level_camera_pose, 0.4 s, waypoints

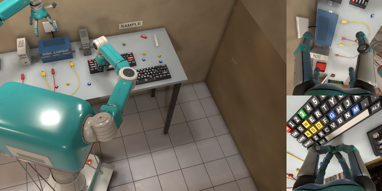R -182 1320 1068, 0 100 1, 45 0 -89, 12, tips 0 -13 122, 12 0 121, 0 12 121, -13 0 121. L -499 1073 1154, 0 100 0, 97 0 -26, 126, tips 0 73 123, 73 0 123, 0 -73 123, -73 0 123. Base. Camera 2194, 4 83 55, 100 -5 0
R455830517500600501545500411012t500500500i500500500m500500500r500500500 L375768538500600500597500474126t500500500i500500500m500500500r500500500 B500500500

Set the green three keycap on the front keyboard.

R472830517500600500477500403000t500501499i497500499m500497499r503500499
